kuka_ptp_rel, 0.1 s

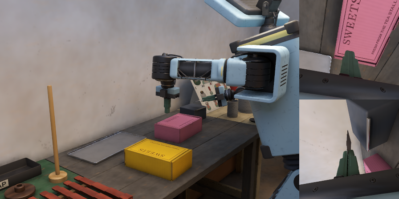R joints 8 32 1 124 39 -31 92, 499 -289 132, 91 33 -24, -27 4 -96, 0. L joints 111 14 -100 79 91 -80 -25, 537 39 138, 3 0 -100, -100 1 -3, 0. Torso joints 459. Base. Camera -306 1321 572, 58 -78 -24, -81 -59 -2

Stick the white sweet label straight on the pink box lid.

R: PTP_REL {A1 3.56, A2 -0.72, A3 -3.35, A4 -0.31, A5 0.03, A6 -2.75, A7 0.10}
R: GRIP(0.0)
L: PTP_REL {A1 0.02, A2 0.09, A3 0.01, A4 0.12, A5 -0.01, A6 0.02, A7 0.03}
